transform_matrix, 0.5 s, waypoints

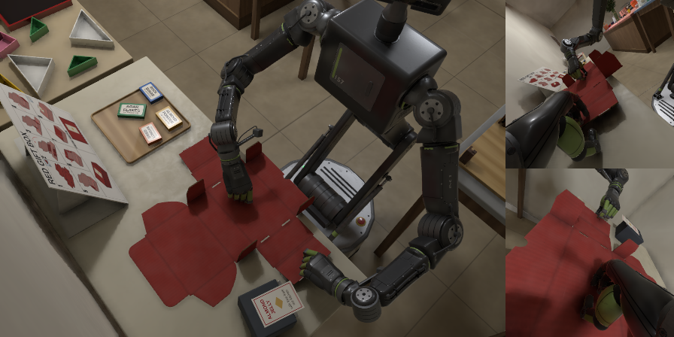R 460 -40 -5, 2 1 -100, 26 97 1, 9, tips 17 31 103, 18 65 104, 6 44 69, -10 40 61, -21 40 55. L 462 272 9, 0 -34 -94, 0 94 -34, 14, tips 17 -27 107, 17 -68 108, 6 -43 75, -10 -40 66, -21 -39 59. Base. Camera 881 418 1171, -37 -37 -85, -76 65 5
right matrix: -0.965 0.260 0.015 0.460 0.260 0.965 0.011 -0.040 -0.012 0.015 -1.000 -0.005; gripper: 0.009; thumb: 0.017 0.031 0.103; index: 0.018 0.065 0.104; middle: 0.006 0.044 0.069; ring: -0.010 0.040 0.061; little: -0.021 0.040 0.055
left matrix: -1.000 0.000 0.003 0.462 -0.001 0.941 -0.338 0.272 -0.003 -0.338 -0.941 0.009; gripper: 0.014; thumb: 0.017 -0.027 0.107; index: 0.017 -0.068 0.108; middle: 0.006 -0.043 0.075; ring: -0.010 -0.040 0.066; little: -0.021 -0.039 0.059
base: 0.000 0.000 0.000

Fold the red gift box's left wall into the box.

right matrix: -0.966 0.257 0.003 0.457 0.257 0.966 -0.005 -0.043 -0.004 -0.004 -1.000 -0.021; gripper: 0.012; thumb: 0.017 0.028 0.106; index: 0.017 0.066 0.107; middle: 0.006 0.044 0.068; ring: -0.010 0.042 0.060; little: -0.021 0.041 0.055
left matrix: -1.000 -0.007 0.007 0.461 -0.009 0.945 -0.326 0.243 -0.004 -0.327 -0.945 0.018; gripper: 0.013; thumb: 0.018 -0.027 0.107; ring: -0.010 -0.040 0.067
